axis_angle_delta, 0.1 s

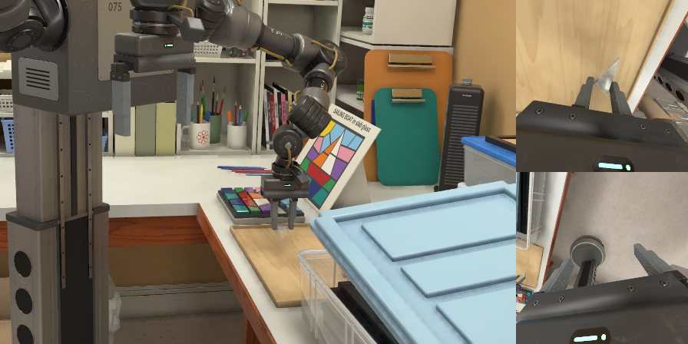R 512 -348 468, 0 0 -100, 0 -100 0, 110. L 263 372 81, 0 0 -100, -67 -74 0, 31. Base. Camera 1233 -1107 673, -56 79 -25, 81 59 5

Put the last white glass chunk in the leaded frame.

right position: -0.1 0.0 0.0; rotation: -0.48 -0.86 -0.17 0.1
left position: -4.7 5.8 0.0; rotation: 0.00 0.00 1.00 26.0; gripper: 0.0
base: 0.0 0.0 0.0
